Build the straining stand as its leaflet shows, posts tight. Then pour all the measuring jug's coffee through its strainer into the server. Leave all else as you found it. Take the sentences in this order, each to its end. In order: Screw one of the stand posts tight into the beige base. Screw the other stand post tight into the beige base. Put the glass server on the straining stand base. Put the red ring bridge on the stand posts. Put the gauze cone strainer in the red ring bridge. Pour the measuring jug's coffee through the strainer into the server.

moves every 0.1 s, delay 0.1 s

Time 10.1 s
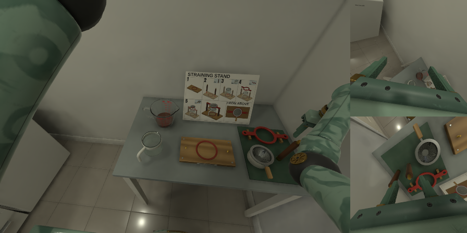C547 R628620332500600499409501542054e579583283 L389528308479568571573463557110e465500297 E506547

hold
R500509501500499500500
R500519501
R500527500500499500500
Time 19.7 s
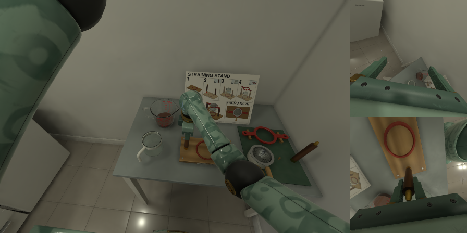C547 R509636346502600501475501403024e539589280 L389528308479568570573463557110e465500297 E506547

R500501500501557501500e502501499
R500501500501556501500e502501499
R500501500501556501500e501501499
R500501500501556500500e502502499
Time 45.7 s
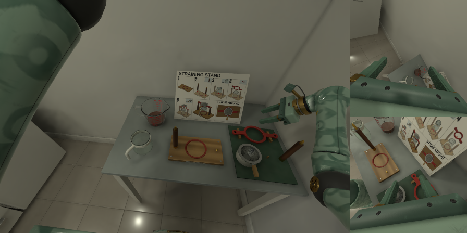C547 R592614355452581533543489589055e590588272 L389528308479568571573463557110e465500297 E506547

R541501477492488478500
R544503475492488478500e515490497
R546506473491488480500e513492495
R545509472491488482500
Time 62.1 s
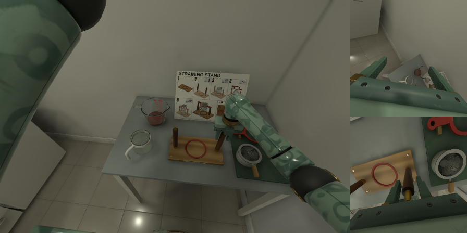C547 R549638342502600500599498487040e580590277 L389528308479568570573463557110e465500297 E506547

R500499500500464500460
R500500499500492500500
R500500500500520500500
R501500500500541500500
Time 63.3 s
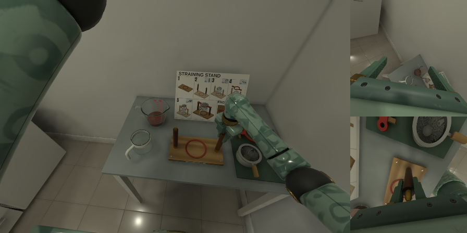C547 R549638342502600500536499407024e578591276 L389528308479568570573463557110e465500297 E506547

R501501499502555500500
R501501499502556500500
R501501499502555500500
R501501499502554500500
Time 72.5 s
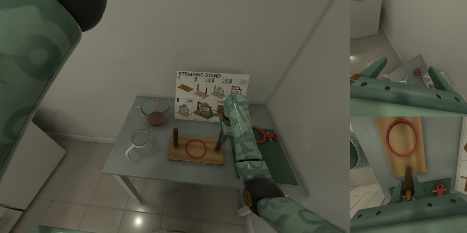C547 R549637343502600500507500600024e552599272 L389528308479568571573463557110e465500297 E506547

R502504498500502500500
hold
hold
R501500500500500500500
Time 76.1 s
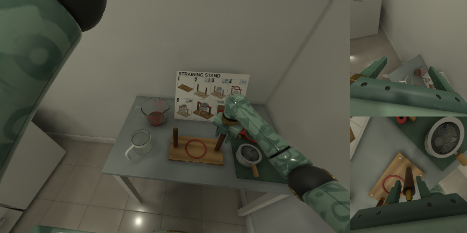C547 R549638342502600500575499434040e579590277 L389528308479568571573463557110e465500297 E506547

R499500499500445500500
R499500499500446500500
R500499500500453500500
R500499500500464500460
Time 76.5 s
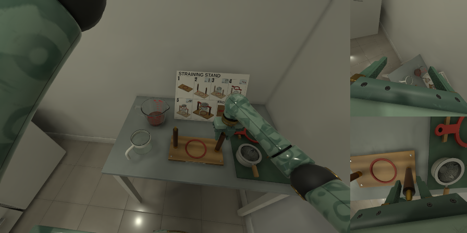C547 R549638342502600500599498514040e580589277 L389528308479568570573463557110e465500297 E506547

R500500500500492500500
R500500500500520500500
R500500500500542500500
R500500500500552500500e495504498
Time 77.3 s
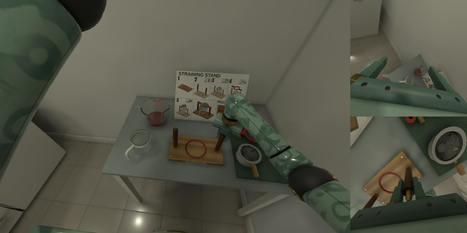C547 R549638342502600500585498448024e579590277 L389528308479568571573463557110e465500297 E506547

R499500500501557500500
R499500500501556500500e493506497
R499500500501557500500
R499500500501556500500
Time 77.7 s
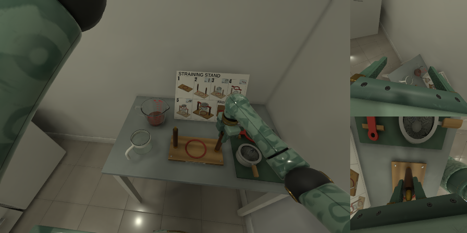C547 R549638342502600500511499401024e577591277 L389528308479568571573463557110e465500297 E506547

R499501500501556500500
R499501501501556500500
R499501501501556500500e489507496
R499501501501555500500
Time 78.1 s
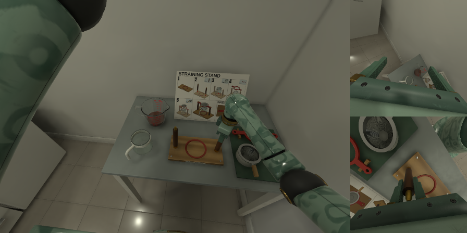C547 R549638342502600499436501423024e575593276 L389528308479568571573463557110e465500298 E506547

R499501501501557500500
R500501501502557500500
R500501501501556499500
R500502500501556499500
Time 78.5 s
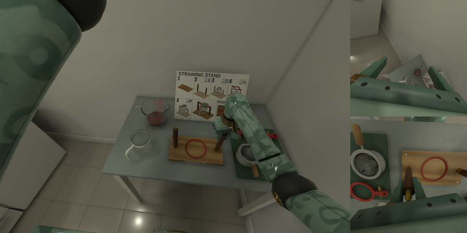C547 R549638342501600500400501492024e570596274 L389528308479568571573463557110e465500297 E506547

R500502499501551499500
R500502499501542499500
R500502499500538500500
R500502499500535500500
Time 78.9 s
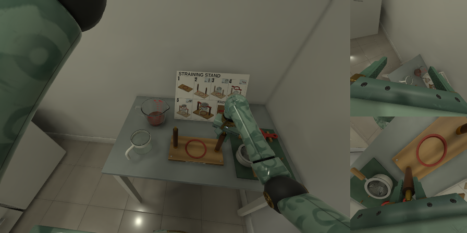C547 R549638342502600501417501555025e565598273 L389528308479568571573463557110e465500297 E506547

R500502499500533500500
R500502499500531500500
R500501499500527500500
R500501499500522500500
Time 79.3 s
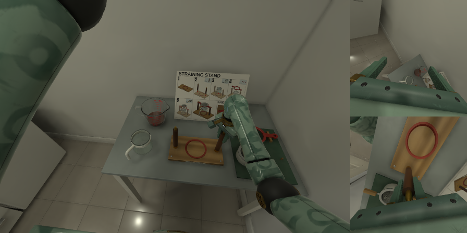C547 R549638342502600501449501586024e561599273 L389528308479568571573463557110e465500297 E506547

R501501499500514500500
hold
hold
R501501499500501500516
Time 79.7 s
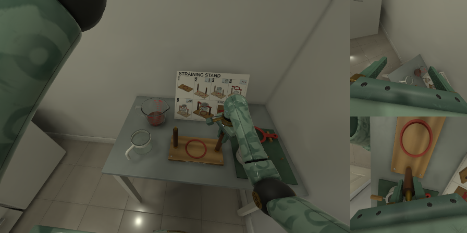C547 R549638342502600501463500593024e558599272 L389528308479568571573463557110e465500297 E506547

hold
hold
hold
R499497500
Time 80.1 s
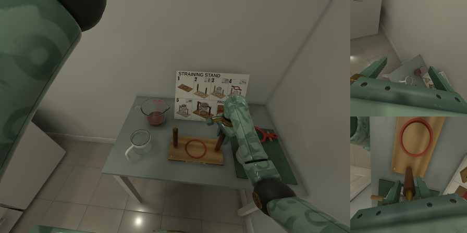C547 R549638342502600500464500593040e558599272 L389528308479568571573463557110e465500297 E506547

R499485500
R499472501500499500500
R501466505500494498500
R503468510500487496500
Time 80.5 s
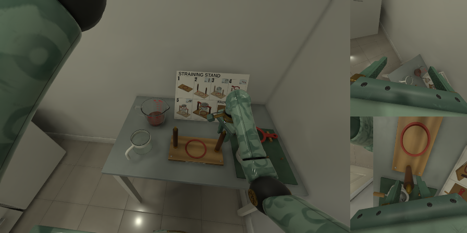C547 R549631343502600501462500593040e555598273 L389528308479568571573463557110e465500297 E506547

R505479514501474493500
R506492515501463491500e525489511
R508501517502458489500
R508504519502457489500
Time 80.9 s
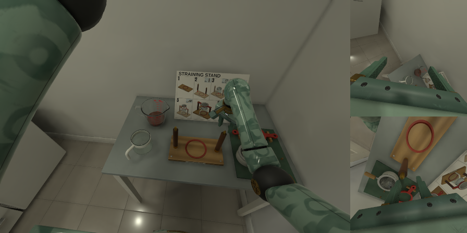C547 R551624349512599505429505570040e557594279 L389528308479568571573463557110e465500297 E506547

R507506520502457489500
R506506520502456489500
R505504520502457488500
R505503519501458487500
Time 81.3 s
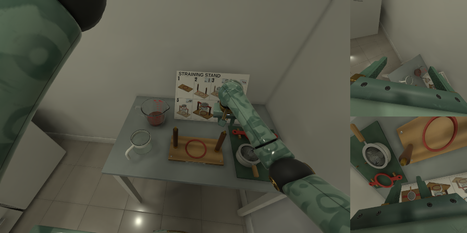C547 R553626357522596517403519516040e568589281 L389528308479568571573463557110e465500297 E506547

R504501517497459484500
R504500515494461481500
R503498514493462479500
R503497513493462478500
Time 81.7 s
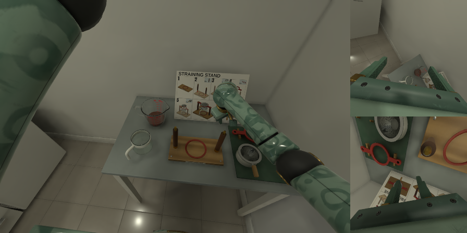C547 R555627364532591527417541461040e572584285 L389528308479568571573463557110e465500297 E506547

R502496512493462478500
R501495512493462478500e508489505
R499494511493462478500e510489504
R498493510493463479500
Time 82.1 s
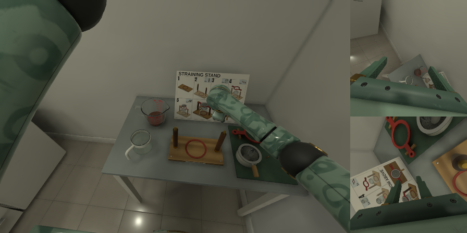C547 R556626368542583537459553426040e573580288 L389528308479568571573463557110e465500297 E506547

R497492509491464477500
R497492507489467474500
R495490504487471472500
R494489502485473470500
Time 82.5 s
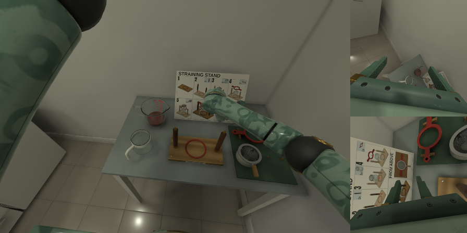C547 R555623372547574549519545413040e575576289 L389528308479568571573463557110e465500297 E506547

R493489500485475470500
R494489499487477473500
R495491499491483480500
R497494500494489488500
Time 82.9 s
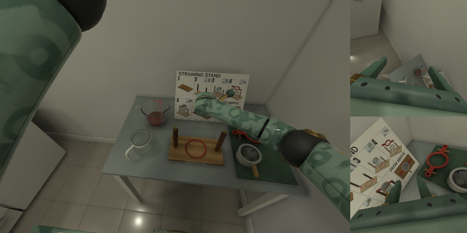C547 R552618372557561555565507424040e572573292 L389528308479568570573463557110e465500297 E506547

R498497500497495494500
hold
hold
hold
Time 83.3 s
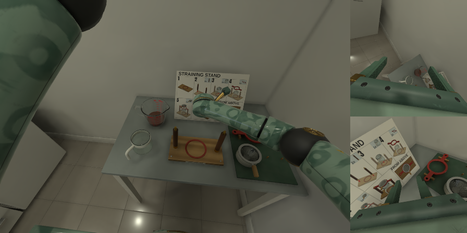C547 R551617373558558556570498429040e571572292 L389528308479568570573463557110e465500297 E506547

hold
hold
R501500499
hold
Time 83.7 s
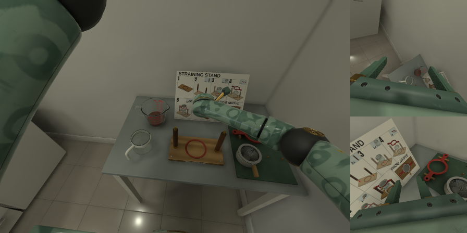C547 R551617373558559556570499429040e571572292 L389528308479568571573463557110e465500297 E506547

hold
hold
B499500504
B496500516
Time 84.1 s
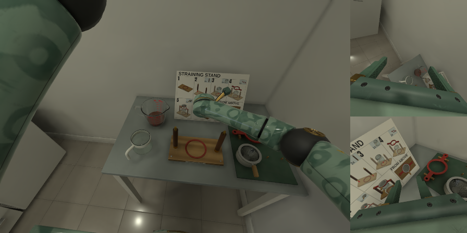C547 R552617372558559556570499428040e572572292 L389528308479568571573463557110e465500297 E506547

B493501533
B489501550
B486502561
B485502567
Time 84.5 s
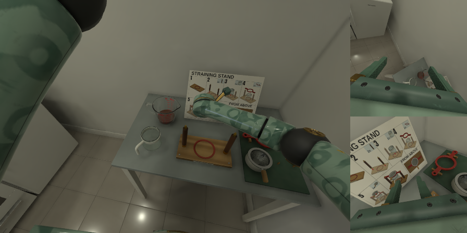C547 R552618372558559556570499429040e573572291 L389528308479568570573463557110e467500298 E506547

B485501568
B486501564
B489501553
B492501539
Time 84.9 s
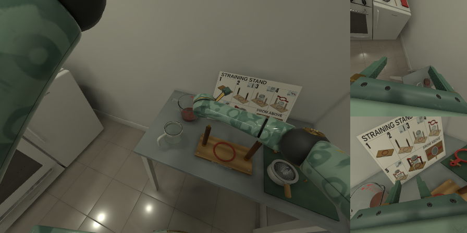C547 R552617372559559556570499428040e573572292 L389528308479568571573463557110e467500299 E506547

B495501521
hold
hold
hold
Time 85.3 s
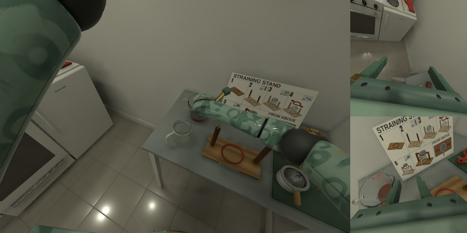C547 R552617372559558556570499428040e571572293 L389528308479568571573463557110e465500297 E506547

hold
hold
R486503496499496501540
R470507493498491501540
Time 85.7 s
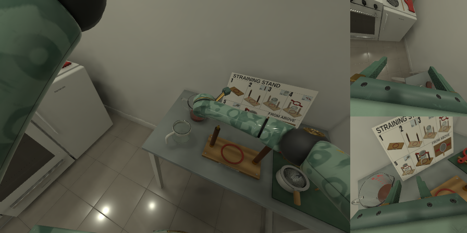C547 R551618372558559556570499429040e572572292 L389528308479568571573463557110e465500297 E506547

R457509489498484501540
R450509486499480500529
R448510484500480500500
R448512483500480501500
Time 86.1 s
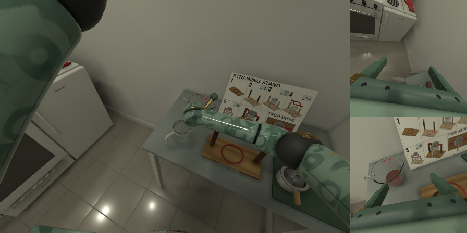C547 R533621367543561567585498447110e570574292 L389528308479568570573463557110e465500297 E506547

R449515483500481500500e490504500
R450518483501481500500e488504500
R452518483501482500500e486505499
R457518484501484500500
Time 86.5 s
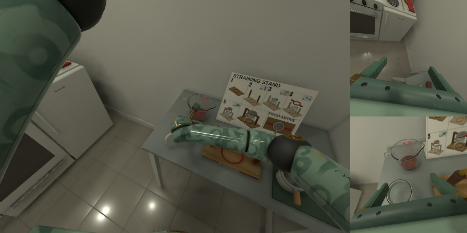C547 R512628360523560576596498472110e565576291 L389528308479568570573463557110e465500297 E506547

R468514488501488500500
R480509492500492500500
R491504496
hold
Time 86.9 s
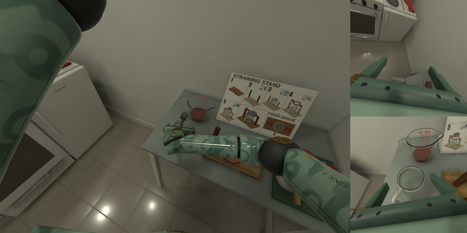C547 R500633355512560579599498487110e560579290 L389528308479568570573463557110e465500297 E506547

hold
hold
hold
R503508510501501500500
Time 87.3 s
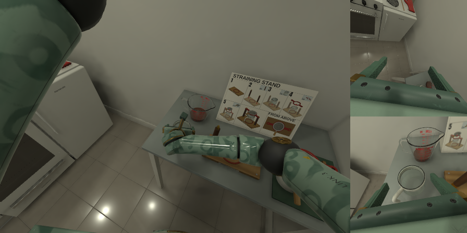C547 R500634355511560579599498487110e560579290 L389528308479568571573463557110e465500297 E506547

R506517519502502500500
R507520521
R506518517501501500500
R504517512
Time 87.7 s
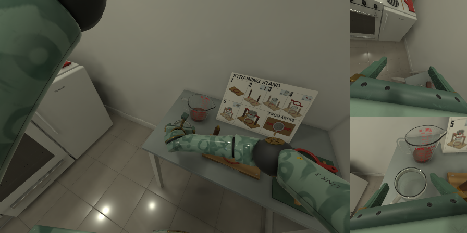C547 R502640362513558580599498485110e556579290 L389528308479568570573463557110e465500297 E506547

R503516508
R502514507
R502513506
R500508503
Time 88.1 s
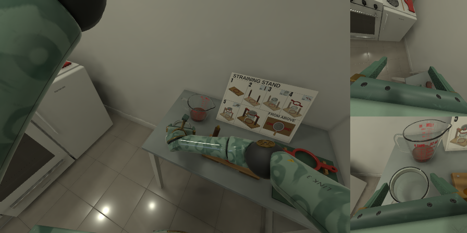C547 R503646366513558580599498485110e552581289 L389528308479568571573463557110e465500297 E506547

hold
hold
R501499499500500500460
R501499500500500500460
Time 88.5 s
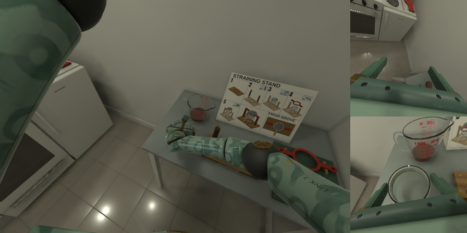C547 R503648367513558580599499485107e550581289 L389528308479568571573463557110e465500297 E506547

R500500500500500500460
R500500500500500500490
R500500499500500500490
R500500499500500500490
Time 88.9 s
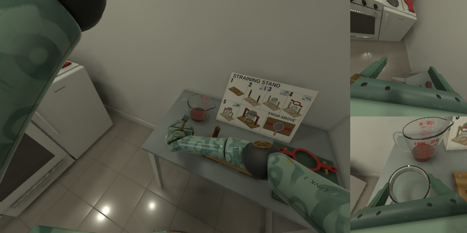C547 R503648367513558580599498485095e550581289 L389528308479568571573463557110e465500297 E506547

hold
hold
hold
hold
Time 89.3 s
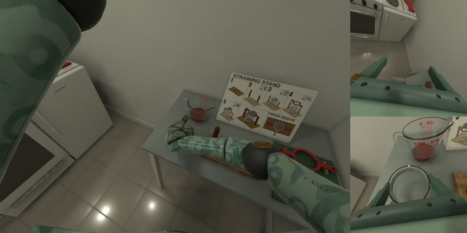C547 R503648367513558580599498485095e550581289 L389528308479568571573463557110e465500297 E506547

R499484499
R500471497500498500500
R508469486501491500500e543485508
R517479470501483500500
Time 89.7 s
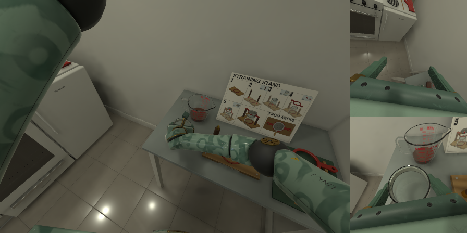C547 R503641366511558580599498487095e554579290 L389528308479568570573463557110e465500297 E506547

R524487458501477500500
R526493454500474500500
R530496455500473499500
R534497456501474499500
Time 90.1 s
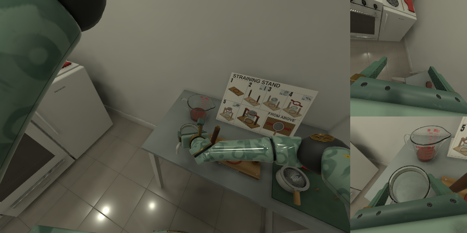C547 R513638348485559579598499520095e581573289 L388528308479568571573463557110e465500297 E506547

R540497461501480499500e557475475
R545497467500485500500
R551496475500488500500
R554496483500490499500
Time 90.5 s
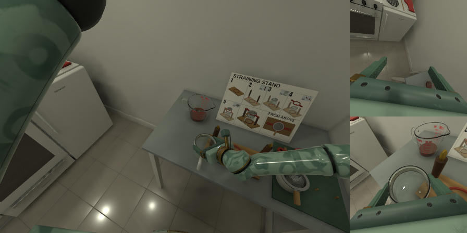C547 R530637333464559572589499545095e604564279 L389528308479568571573463557110e465500297 E506547

R557496495500497499500
R559497506501506500500
R557497517501512500500
R552497522500514500500
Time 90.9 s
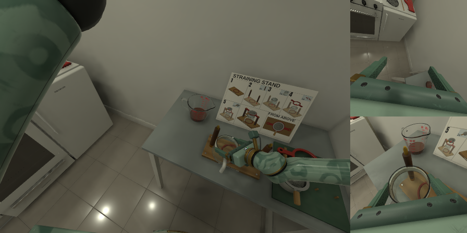C547 R553636333464559572589499545095e619557265 L389528308479568571573463557110e465500297 E506547

R537496519500512500500
R524498512501508500500
R511498505501504500500e500497501
Re499497503
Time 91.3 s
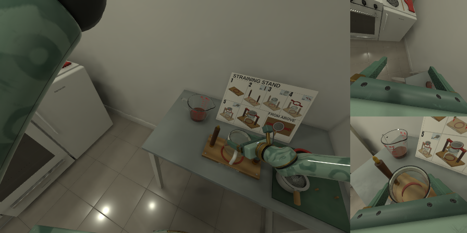C547 R567636340475559577595498532095e622555261 L389528308479568570573463557110e465500297 E506547

R500498500
hold
hold
hold
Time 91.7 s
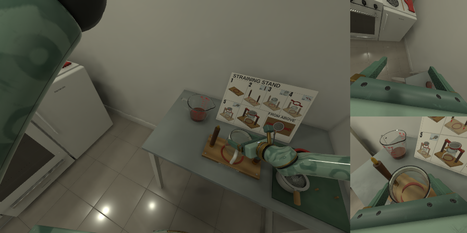C547 R568635340476559577595498531095e622555262 L389528308479568570573463557110e465500297 E506547

hold
hold
R499499500
hold
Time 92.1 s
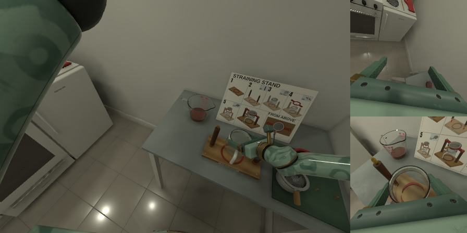C547 R568635340476559577595498531095e622555262 L389528308479568571573463557110e465500297 E506547

hold
hold
R500507497499500500500
R501514496498500501500
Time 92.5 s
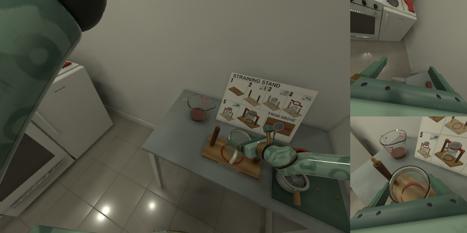C547 R568635340476559577595498531095e622555262 L389528308479568571573463557110e465500297 E506547

R501517496498500501500
R501514498
R500512498
R500509499
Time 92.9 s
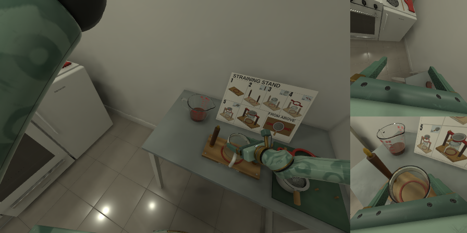C547 R568642339475560576595500532095e620558262 L389528308479568570573463557110e465500297 E506547

R500505499
hold
R501500499499500500500
hold
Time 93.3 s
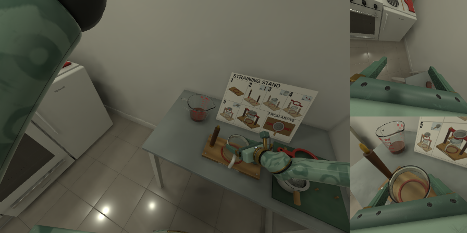C547 R568644339475560576595500532095e620560262 L389528308479568571573463557110e465500297 E506547

hold
R500500499500500500510
R500500499500500500509
hold
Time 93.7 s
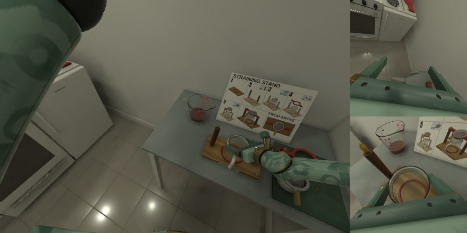C547 R568644339475560576595500532099e620560262 L389528308479568571573463557110e465500297 E506547

hold
R500497500
R500485500
R500471500500500500460
